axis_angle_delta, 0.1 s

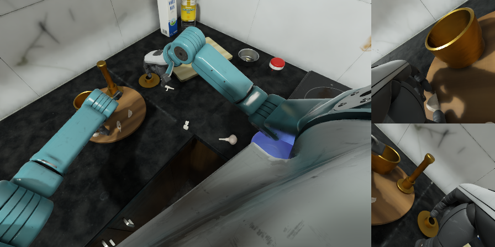R 553 -246 128, 14 3 -99, 96 24 14, 30, tips 15 16 125, 15 78 126, 6 44 74. L 558 22 15, 0 0 -100, -70 -71 0, 25, tips 16 -19 106, 17 -75 108, 6 -44 74. Base. Head -37 57. Camera 107 -42 583, 43 -32 -84, -60 -80 0

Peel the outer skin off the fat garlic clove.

right position: 0.0 0.0 0.0; rotation: 0.10 -0.35 0.93 0.1; gripper: 3.0; thumb: 0.1 0.1 0.0; index: 0.0 0.0 0.0; middle: 0.0 0.0 0.0
left position: -0.1 0.1 -0.5; rotation: -0.12 -0.09 0.99 0.2; gripper: 2.5; thumb: 0.0 0.1 0.0; index: 0.0 0.0 0.0; middle: 0.0 0.0 0.0
base: 0.0 0.0 0.0
head: -0.1 0.0
